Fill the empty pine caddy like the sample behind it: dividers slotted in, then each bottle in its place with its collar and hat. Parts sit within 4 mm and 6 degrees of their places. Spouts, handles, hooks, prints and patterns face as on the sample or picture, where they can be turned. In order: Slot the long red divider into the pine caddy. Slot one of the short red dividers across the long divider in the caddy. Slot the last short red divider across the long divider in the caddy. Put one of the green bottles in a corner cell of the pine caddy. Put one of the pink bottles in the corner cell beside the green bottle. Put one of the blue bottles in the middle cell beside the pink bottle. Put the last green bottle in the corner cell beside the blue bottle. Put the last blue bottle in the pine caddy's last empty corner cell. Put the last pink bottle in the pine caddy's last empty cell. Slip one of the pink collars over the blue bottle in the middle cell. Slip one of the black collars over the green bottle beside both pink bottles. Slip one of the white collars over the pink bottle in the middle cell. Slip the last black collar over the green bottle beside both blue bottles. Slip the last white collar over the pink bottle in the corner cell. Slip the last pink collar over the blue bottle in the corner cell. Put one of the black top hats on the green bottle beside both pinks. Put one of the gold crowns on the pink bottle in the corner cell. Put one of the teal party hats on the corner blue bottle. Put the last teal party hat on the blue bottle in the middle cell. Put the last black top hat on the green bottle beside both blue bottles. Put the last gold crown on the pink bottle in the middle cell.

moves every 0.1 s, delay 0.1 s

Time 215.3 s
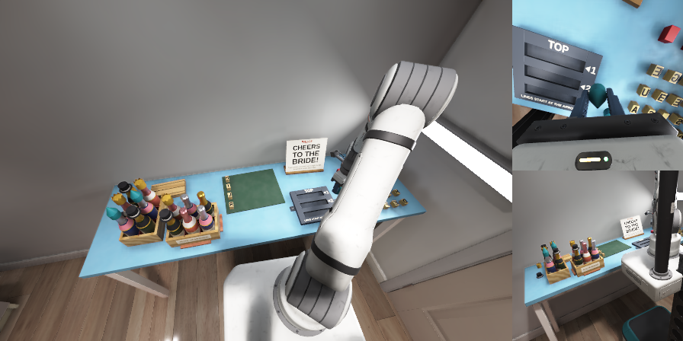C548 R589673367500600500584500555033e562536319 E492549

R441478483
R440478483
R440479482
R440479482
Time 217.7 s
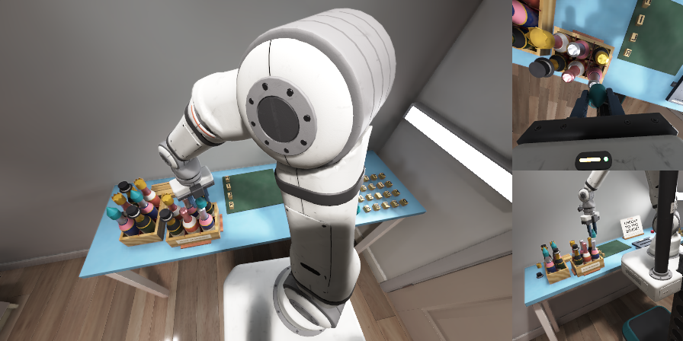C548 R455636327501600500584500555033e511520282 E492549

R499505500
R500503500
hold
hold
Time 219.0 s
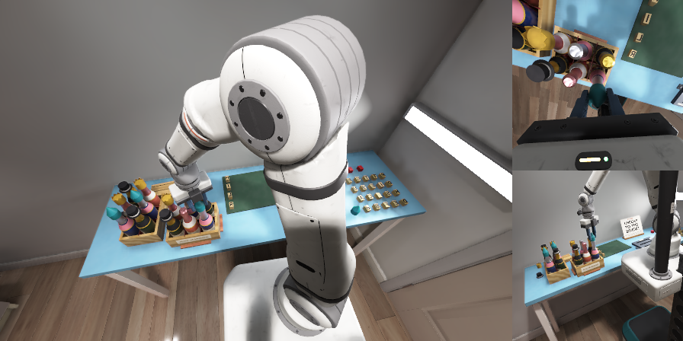C548 R454641327500600499584500555033e509521284 E492549

R500506500
R500506500
R500506500
R500505500
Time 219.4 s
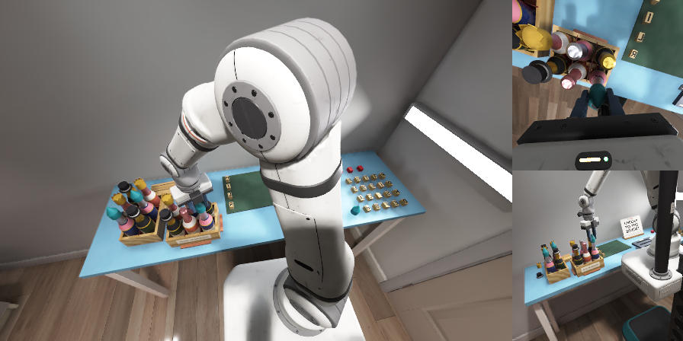C548 R454644327500600499584500555033e507521285 E492549

R500505500
R500505500
R501504500
hold
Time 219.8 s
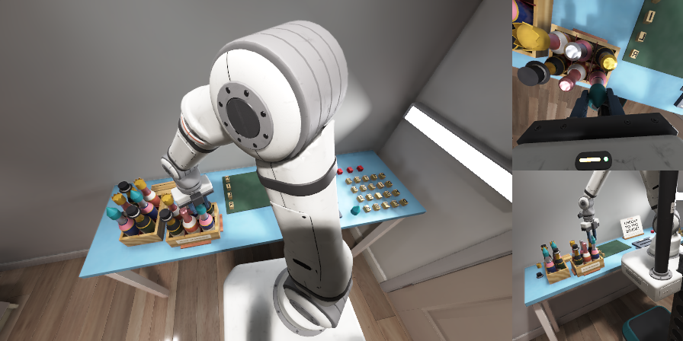C548 R454646327500600499584500555033e506522286 E492549

R500500500500500500496
hold
hold
R500500500500500500509
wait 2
R500500500500500500510
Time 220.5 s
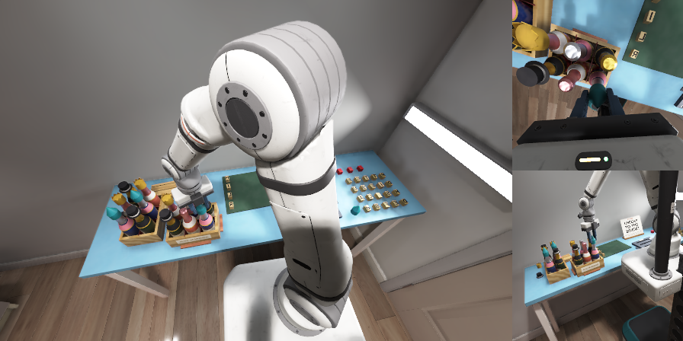C548 R454646327500600499584500555033e506522286 E492549

hold
hold
hold
R500491500
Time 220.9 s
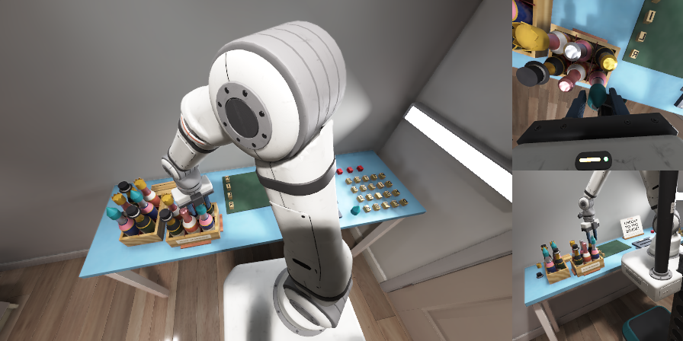C548 R454646327500600499584500555043e506522286 E492549

R501481500
R505469500500499500500
R511464501500498500497
R524469504500496500500
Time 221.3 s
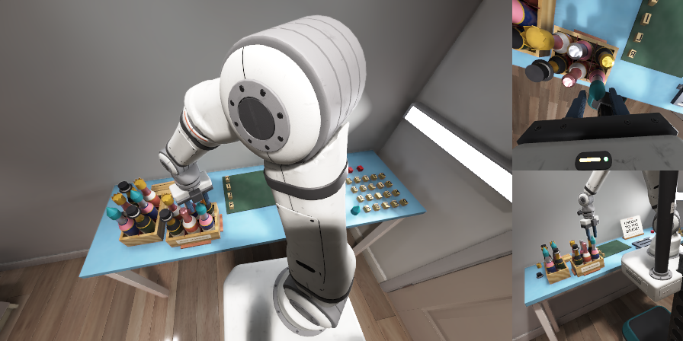C548 R455637327500600499583500556043e513519282 E492549

R538480506500496500500
R552495507500495500500
R560504508500494499500
R564510509500493499500
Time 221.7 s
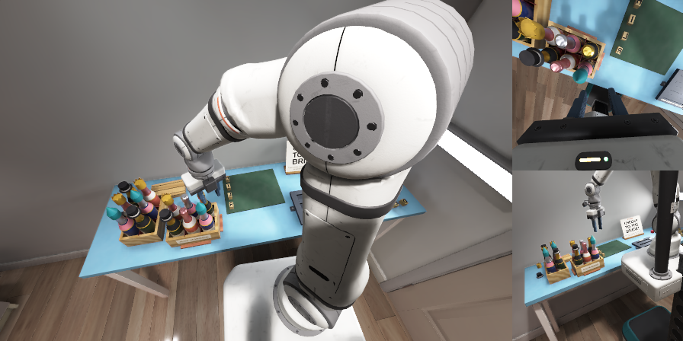C548 R471631330500600499580501561040e524517275 E492549

R564512510500493499500
R565513509500492500500
R565513509501492499503
R565513509501491499500
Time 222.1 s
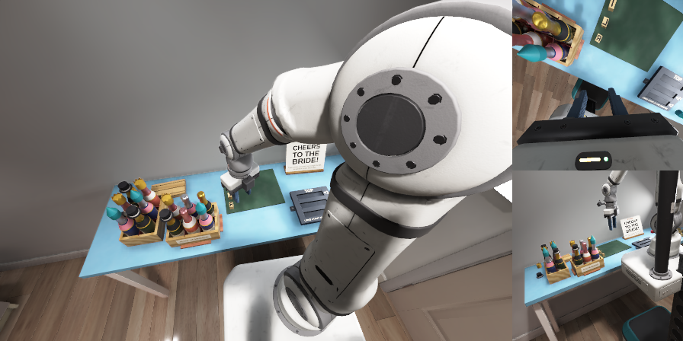C548 R497635333499600499573502569040e531516271 E492549

R564514509501491499500
R564514510500491499500
R565515510500491499497
R565515510500491499500
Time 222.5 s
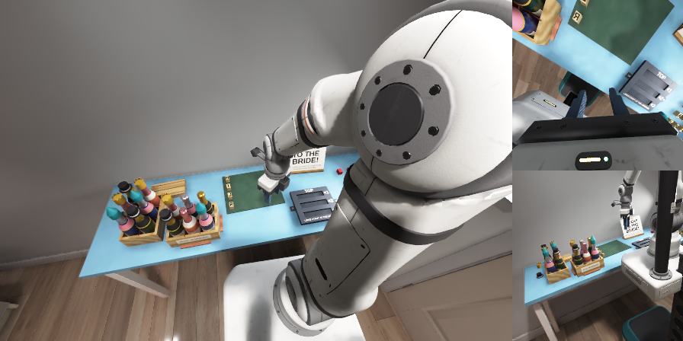C548 R522641337499600499564501577043e533516273 E492549

R564516509501491499500
R564516509501491499500
R564517510500491499500
R565518510500491498500
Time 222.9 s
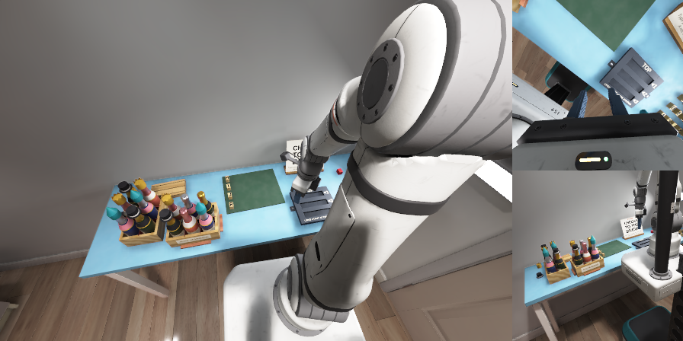C548 R548647340498600500554501584040e538517283 E492549

R564518510500491498500
R564518510501492499503
R564519510500492499500
R564520510500492499500
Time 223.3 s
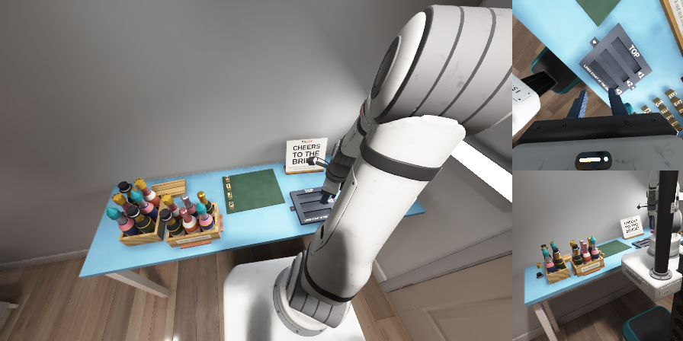C548 R573654344498600500544501590043e550522295 E492549

R564520510500492499497
R564520510500493499500
R563520509500494499500
R555523508500495499500
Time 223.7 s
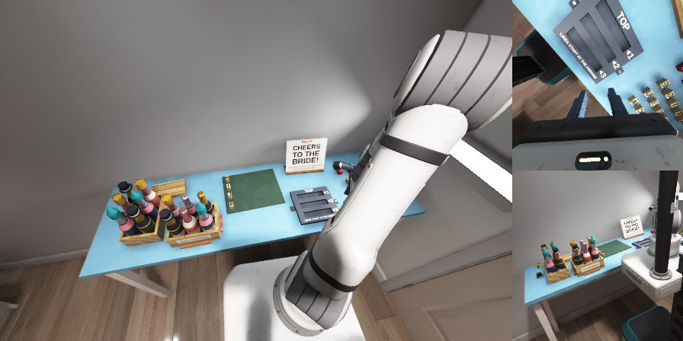C548 R598662347498600499534501594040e566530304 E492549

R545525507500496499500
R529525505500497499500
R515521503501498499500
R504512501501499499503
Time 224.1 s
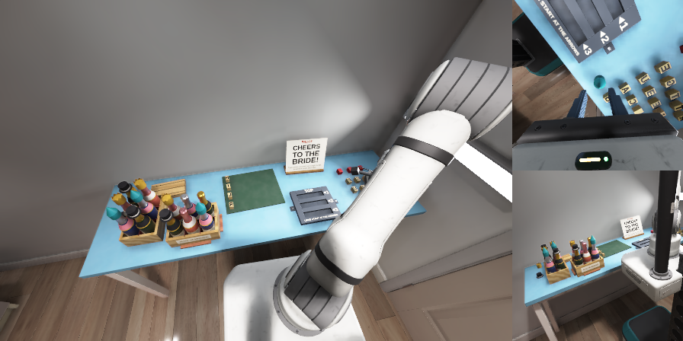C548 R613671349499600499530501596040e577538310 E492549

hold
R500500500500500500497
R500500500
hold
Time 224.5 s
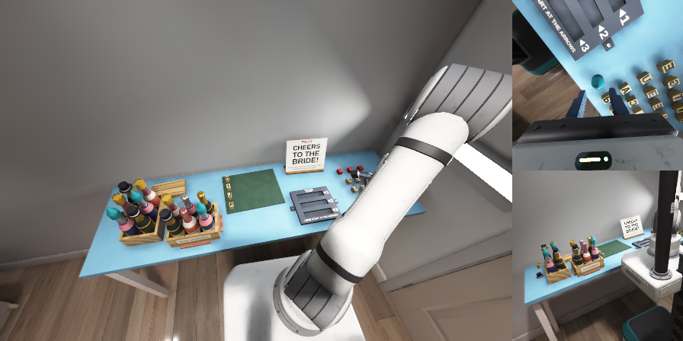C548 R614673349499600500529500596042e578538311 E492549

hold
hold
R500506501
R500513501
R500521501500500500503
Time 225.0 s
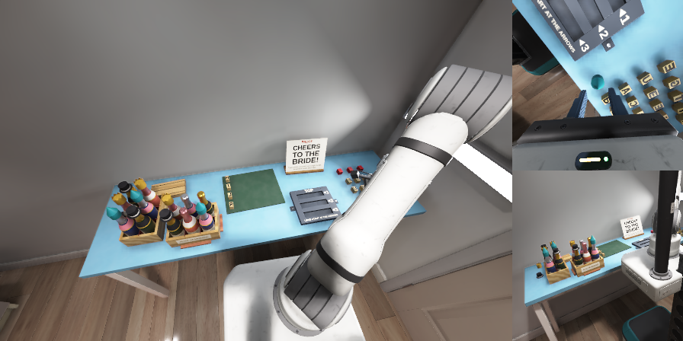C548 R614676350499600500529500596040e579540312 E492549

R500525500
R500526500
R500525500500500499497
R500520500
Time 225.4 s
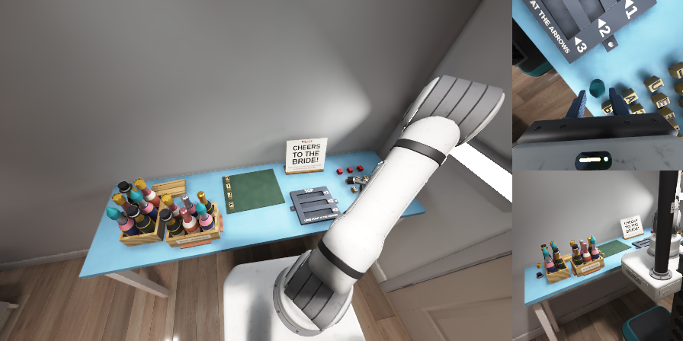C548 R614686350499600500529500596043e583546317 E492549

R500515500
R500508500
hold
hold
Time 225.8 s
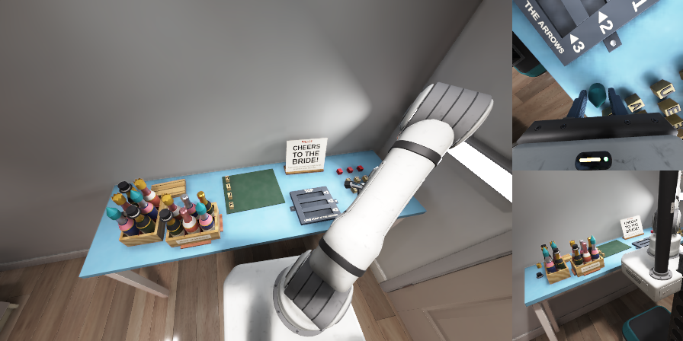C548 R614690350500600500529500596040e585548319 E492549

hold
R500500500500500500503
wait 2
R500499500500500501497
hold
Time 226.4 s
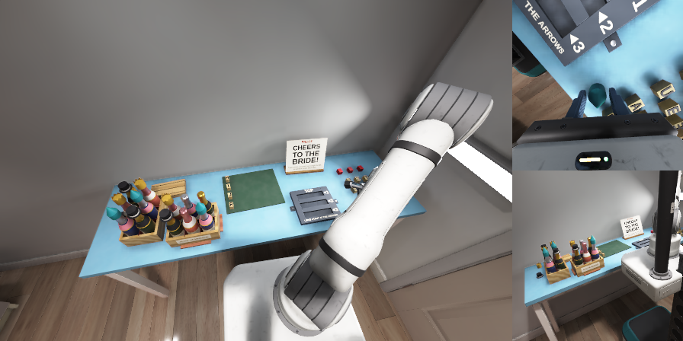C548 R614690350500600500529500596043e585548319 E492549

R501500500500500500500
R501500500500500500497
R500500500
R500500499500500500497
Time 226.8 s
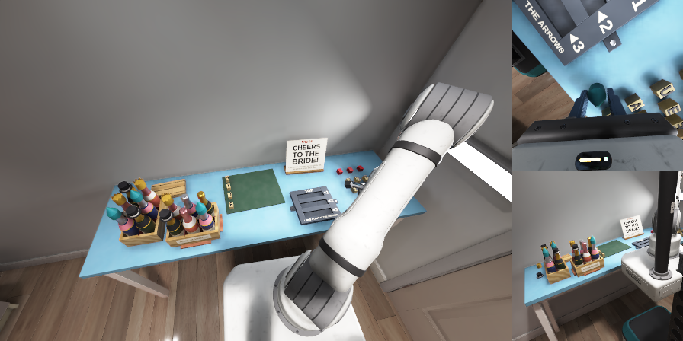C548 R614690350499600500529500596036e585548319 E492549

hold
R500500500
hold
hold
R499491500
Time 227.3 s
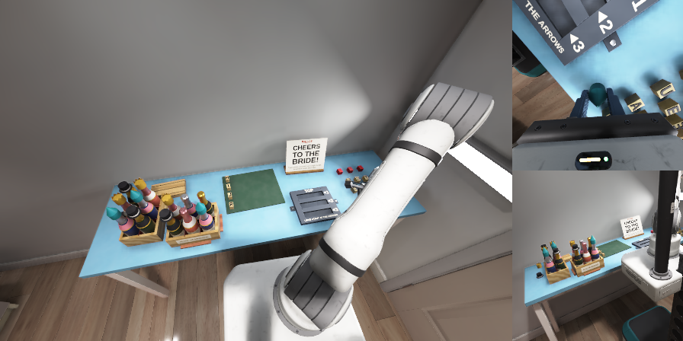C548 R614690350499600500529500596033e585548319 E492549

R497480499
R490469499
R480466498
R463469498
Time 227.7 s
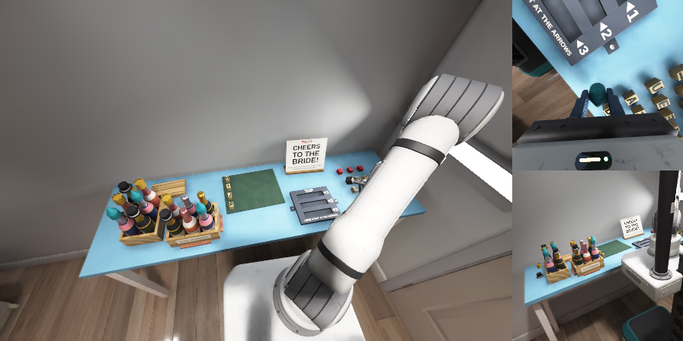C548 R610680349499600500529500596033e578541314 E492549

R448473497
R439477496
R436478496
R435479496
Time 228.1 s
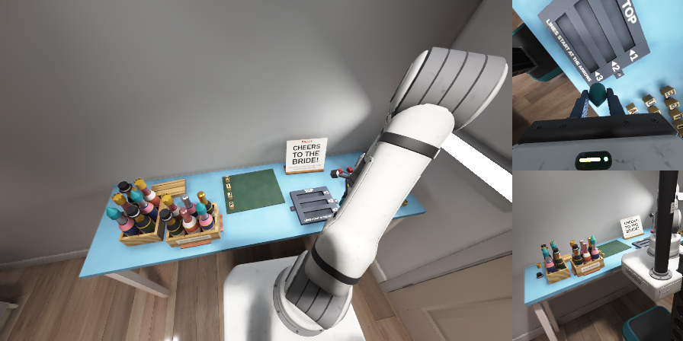C548 R588670348500600500529500596033e562530309 E492549

R434478496
R434479496
R434479496
R434480496
